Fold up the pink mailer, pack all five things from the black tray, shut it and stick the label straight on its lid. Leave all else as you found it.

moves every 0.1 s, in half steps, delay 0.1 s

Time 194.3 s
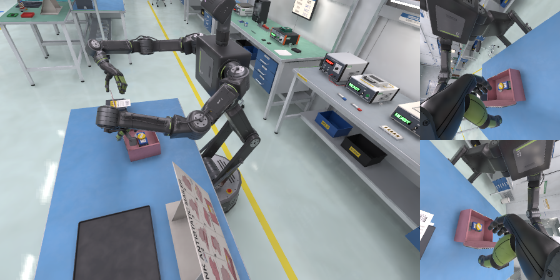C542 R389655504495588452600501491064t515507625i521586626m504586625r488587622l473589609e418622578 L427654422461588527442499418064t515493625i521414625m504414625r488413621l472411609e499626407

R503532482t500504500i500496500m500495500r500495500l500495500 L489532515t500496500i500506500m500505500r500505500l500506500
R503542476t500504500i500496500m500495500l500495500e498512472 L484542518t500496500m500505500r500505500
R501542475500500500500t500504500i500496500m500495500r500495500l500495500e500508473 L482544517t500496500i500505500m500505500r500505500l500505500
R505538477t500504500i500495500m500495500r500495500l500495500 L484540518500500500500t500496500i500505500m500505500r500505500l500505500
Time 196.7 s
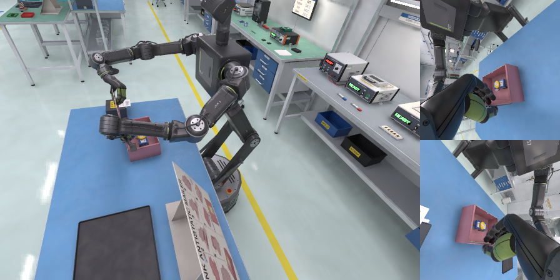C542 R393668497495588453600501491001t516535624i521548624m504553625r487556622l472559609e418628575 L424668429461588527442499418009t515472624i521447626m504449626r488441622l473436609e498633409

Ri499488494m501492496l500499500 Lt502481495i499506497m500503498
Ri497487494r501494498 Lt501485497i499503498
Rt502525490 Lt501488497i500502499m500507497r500502499l500501500
Rr500496498l500499500 Lt501488496i500503498m500509495r500503499
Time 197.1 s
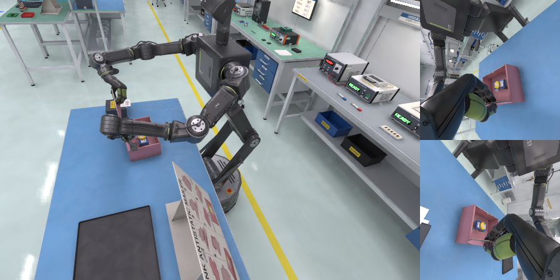C542 R393668497495588453600501491000t515536624i521547624m505552624r488555621l473558609e418628575 L424667429461588527442499418001t515466624i520452623m504447626r487442621l473437609e498633409

R508498500500506500500 L504498508500494500500t501483494i500505497m501510495l500501500
R519498500500522500500 L510498516500480500500t502480492i499506497m501511494l500501500e530508484
R528498498500534500500t503527489i495490495m500494497l500499500 L514498521500466500500t502478491i499507497r501502499l500501500
R528498496498536499500 L514496523502462501500t502477491l500502500
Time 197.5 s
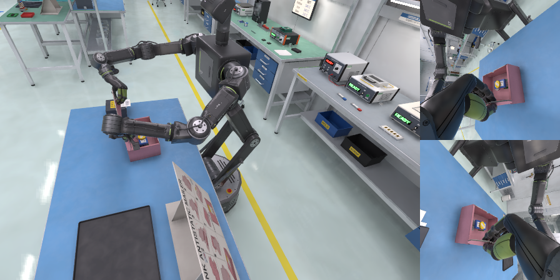C542 R395668497490588454598501481000t515535624i524546624m505551624r487554621l473557609e419629582 L425668431459588523451499413000t515465623i520453623m503449625r487444621l473438609e505635406

R523498495498536499500 L510496520502462501500i500509496m502511495r500501500
R519500491498538499500i494489494l500499500 L505498516502462501500t501477491i500511495
R517500493500538500500 L503498516502464501500t501479492l500501500
R517500493501538498500 L503498518499464502500t500482493i499509496
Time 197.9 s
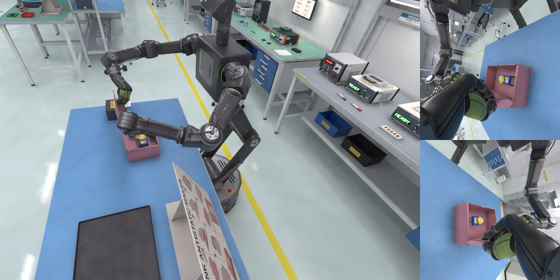C542 R399668496477588458589501454000t515536624i523546624m504551624r487554621l473556609e421631591 L427667434454588510478500403000t516464623i520452623m502450625r488446620l473440609e514638403

R516500490498538499500e506496527 L503498518499462502500t499484494i500508497m503509495
R514500490498536499500 L503498516502462501500t499485495l500501500
R514500490498536499500t505526489i498487493r501497499l500498499 L501498517502464501500i500507497m502508496
R512500489500538500500 L499498516500464500500m500507496
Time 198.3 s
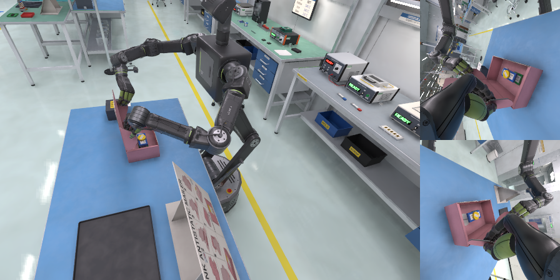C542 R401668494467588466573500431000t514536624i521547624m504551624r487554621l473556609e423630596 L427667437453588497506500400000t515465624i521453623m505451625r488446620l473441609e520639401

R512500489500538500500 L498500518500462500500t499482493l500501500e514494494
R510500488498538499500 L497498516500462500500t499483494
R508500488498536499500 L495498515500466500500t500480493i500507497m500508496
R506500487500530500500 L495498517501470503500t500483494i500506497m500507496l500501500
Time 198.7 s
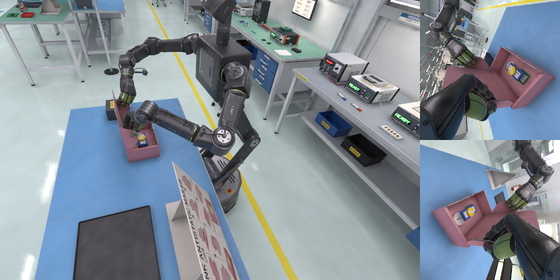C542 R403668492460588475554500416000t515536624i522547624m504551624r488554621l472556609e423629597 L427667440455588486530500405000t515465624i520453623m505450625r488446620l473442609e522638400

R509504490498522506500 L499502516498478506500
R515510500493512517500 L509510511493490517500t500484494m500508496
R518516508488504526500 L518516510488496526500t500481493i499508497l500501500
R520522510485500529500 L520520509485500529500t501478492i499509496m500509496
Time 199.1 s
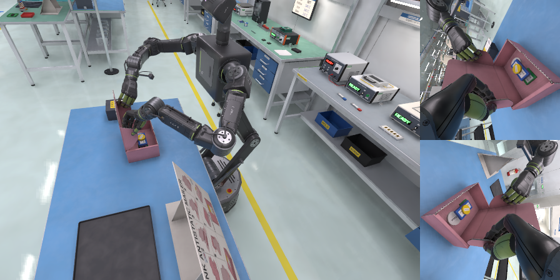C542 R405668491449583479539500408000t515536624i522547624m504551624r488554621l472555609e424631598 L427668442451583476545501411000t515465624i521453623m505451625r488446620l473443609e527640400

R518524510487500529500 L518524508485500529500t501476490i499511495m500510495r500501500
R514526509487500529500t506526489i497486493l501500500 L517524507487500529500l500501500
R512528508487500529500 L515526507487502529500i497510495
R512530508487500529500 L513528506485502529500i494508496
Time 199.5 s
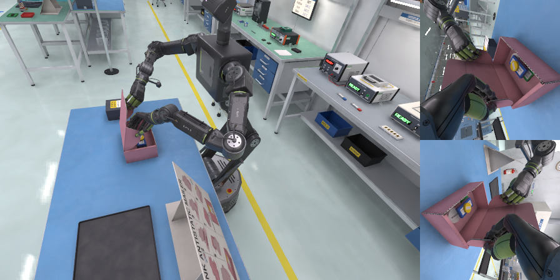C542 R408672492432567470539499408000t515536624i522547624m504551624r488554621l473555609e429640604 L430672444434568468545502411000t515465624i525454623m505451625r488447620l473444609e538645400

R510530507486500531500 L513530506484500531500
R508536507487500529500 L511534506485500529500t503476490i498511494r500501500l500501500
R506542506487500529500 L509536505485500529500
R505546506489500528500t510526489i497485492m500495497r500499500l499500500 L510544503485500527500t508477491m500509494
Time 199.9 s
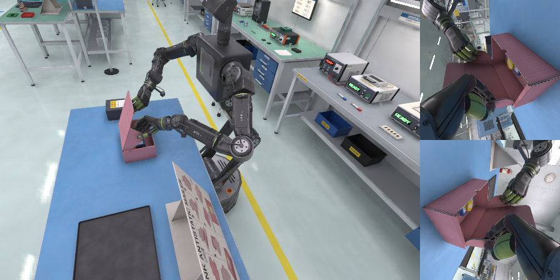C542 R410675493419546463540497408000t511536623i522547624m504550624r488553621l473555609e438651608 L432676445420546462544503410000t510464623i519452624m505451625r488447620l473445609e547654405

R505550504489502528500t508526489i497489495m500496498 L510550503486500525500
R504550501487502527500e568570504 L508552502486500525500t512476490m500508495r500501500l500501500
R503548503491500522500 L506548500487498521500
R504534501498500512500 L504536499493498510500
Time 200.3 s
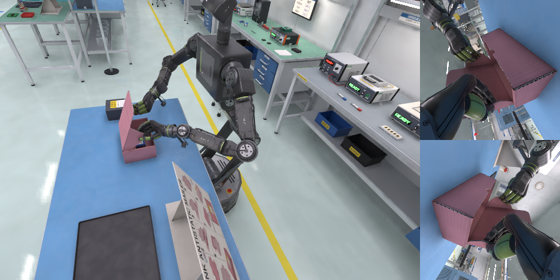C542 R410682493411523460540496408000t507537623i520548624m504550624r488553621l473555609e450664609 L433681446412524459543503410000t509465623i520453623m505452624r488448620l473446609e555666417

Ri500487494r500498499 Lt511475490l500501499
Li500508497m500511495r500501500
hold
R503510499 L499506496t505486496i499505498m500507497
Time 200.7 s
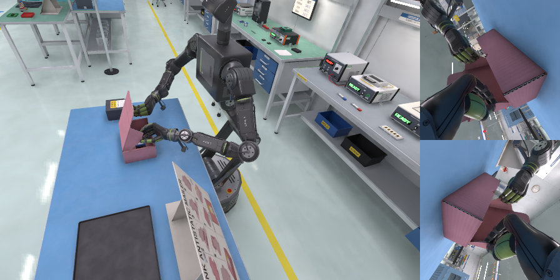C542 R411683493411520460540497409000t506537623i517548624m504551624r488553621l473555609e452665609 L433684446412520458544503410000t514460622i523456623m505453624r488449620l473447608e557668419

R500500500 L497492501t500501500i497496500m500493500r500498500l500497501
R500494500501502498500 L495482503503500497500t499506501i497492501m500490501r500494501l500494501
R503494497500506500500t512526489i502486493r500499500 L492472500506504487500t501506501i500488502r500491501l499493500
R504498493502508501500 L489466494509506480500i500488502m500490501r500492501l499494500
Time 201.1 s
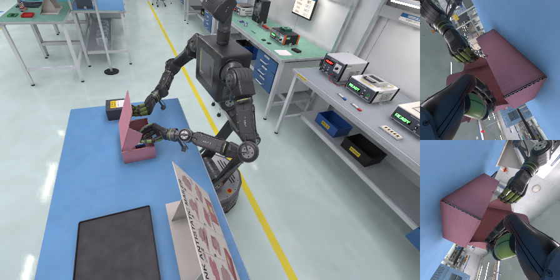C542 R411682493410520461540497408000t507537623i517548625m504551624r488553621l473555609e451665609 L433682446412523458543503410001t514465623i521451623m505447625r488446621l473443609e554664414

R505500491502510501500 L488464490509506478500l499495500
R502502492502510501500 L490468491509506478500m499496500
L490466491509506478500t500499500i500498500r500499500
L490470491508504482500
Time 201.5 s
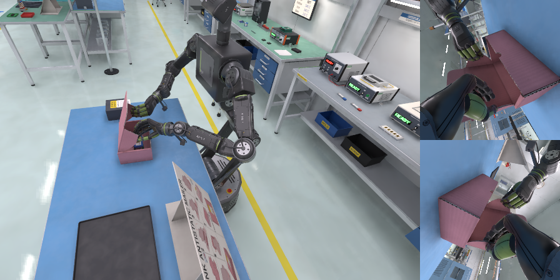C542 R411681491408520466534497406000t509537623i522548625m504551624r488553621l473555609e452668606 L430676445416540465539502408014t515469624i521441625m504439625r488439621l472437609e545648402

L495482496505502491500t499498500
Lt499497500
Lt499496499
L501498503500500500500t498496499
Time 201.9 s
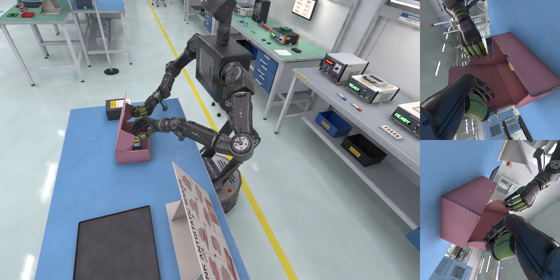C542 R411681491408520466534497406000t509537623i522548625m504551624r488553621l473555609e452668606 L430674444418547467538502408015t516470625i521440625m504439625r488439621l472437609e543645400

Lt498496499
Lt498496499
Rt509525489m500495497 Lt498498499i500498500m500498500r500498500l500498500
L508498500500508500500t498508499i500489500m500489500r500490500l500490500
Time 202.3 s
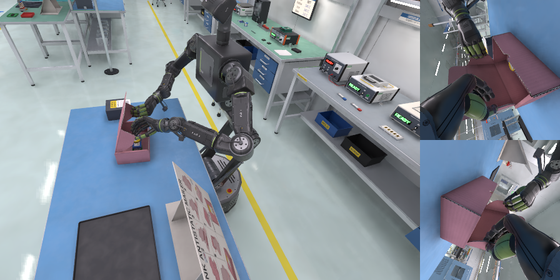C542 R411681491408520466534497406000t509537623i522548625m504551624r488553621l473555609e452668606 L430674444418547467538502408013t516468625i521440625m504439625r488439621l472437609e543645400

L518498497500520500500t498511499r500490500l500490500
L524498491498524499500t499511499
L522496482500518500500t501505500
L518494476500510500500t501501500
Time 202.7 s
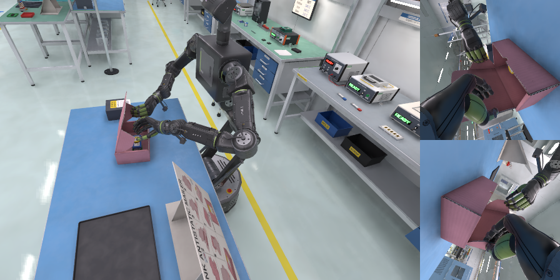C542 R411682491408520466534497406000t509537623i522548625m503551624r488553621l473555609e452668606 L433674443414547478526502403034t513478624i521429625m504429625r488429621l472427609e545631395

L512494476t501499501
L507496485500500500500
R499502502501500498500
hold
